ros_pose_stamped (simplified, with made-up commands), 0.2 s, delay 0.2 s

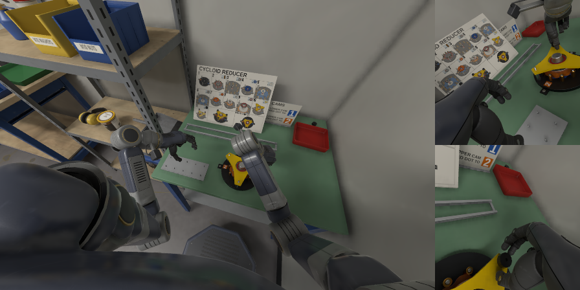R 466 -68 75, 0 0 -100, 59 -81 0, 35, tips 13 22 124, 24 72 125, 6 72 126, -10 40 63, -21 39 58. L 389 238 127, 4 -25 -97, -86 48 -16, 64, tips 15 -7 124, 24 -86 126, 6 -86 125, -10 -40 66, -22 -39 60. Base. Head 16 54. Camera 103 21 643, 56 16 -81, 28 -96 0
right_pose: {position: {x: 0.4655, y: -0.0685, z: 0.0747}, orientation: {x: -0.950, y: -0.311, z: -0.001, w: 0.001}}
right_gripper: {position: 0.0346}
right_thumb: {thumb_x: 0.0134, thumb_y: 0.0221, thumb_z: 0.1244}
right_index: {index_x: 0.0241, index_y: 0.0719, index_z: 0.1253}
right_middle: {middle_x: 0.0062, middle_y: 0.0715, middle_z: 0.1257}
right_ring: {ring_x: -0.0095, ring_y: 0.0400, ring_z: 0.0634}
right_little: {little_x: -0.0211, little_y: 0.0388, little_z: 0.0577}
left_pose: {position: {x: 0.3888, y: 0.2382, z: 0.1269}, orientation: {x: 0.497, y: -0.858, z: 0.122, w: 0.046}}
left_gripper: {position: 0.0638}
left_thumb: {thumb_x: 0.0149, thumb_y: -0.0072, thumb_z: 0.1245}
left_index: {index_x: 0.0236, index_y: -0.0859, index_z: 0.1256}
left_middle: {middle_x: 0.0063, middle_y: -0.0863, middle_z: 0.1253}
left_ring: {ring_x: -0.0097, ring_y: -0.0402, ring_z: 0.0657}
left_little: {little_x: -0.0216, little_y: -0.0388, little_z: 0.0596}
base: {forward: 0.0000, left: 0.0000, turn_left: 0.000}
head: {pan: 0.279, tilt: 0.941}

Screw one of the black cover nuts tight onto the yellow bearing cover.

right_pose: {position: {x: 0.4655, y: -0.0688, z: 0.0740}, orientation: {x: -0.798, y: -0.603, z: 0.002, w: 0.002}}
right_thumb: {thumb_x: 0.0155, thumb_y: 0.0219, thumb_z: 0.1244}
right_index: {index_x: 0.0242, index_y: 0.0717, index_z: 0.1252}
right_middle: {middle_x: 0.0061, middle_y: 0.0724, middle_z: 0.1257}
right_ring: {ring_x: -0.0095, ring_y: 0.0400, ring_z: 0.0654}
right_little: {little_x: -0.0206, little_y: 0.0388, little_z: 0.0586}
left_pose: {position: {x: 0.3886, y: 0.2380, z: 0.1270}, orientation: {x: 0.497, y: -0.858, z: 0.122, w: 0.045}}
left_thumb: {thumb_x: 0.0149, thumb_y: -0.0066, thumb_z: 0.1245}
left_index: {index_x: 0.0236, index_y: -0.0860, index_z: 0.1257}
left_middle: {middle_x: 0.0063, middle_y: -0.0859, middle_z: 0.1253}
left_ring: {ring_x: -0.0098, ring_y: -0.0401, ring_z: 0.0655}
left_little: {little_x: -0.0214, little_y: -0.0388, little_z: 0.0595}
base: {forward: 0.0001, left: 0.0001, turn_left: 0.000}
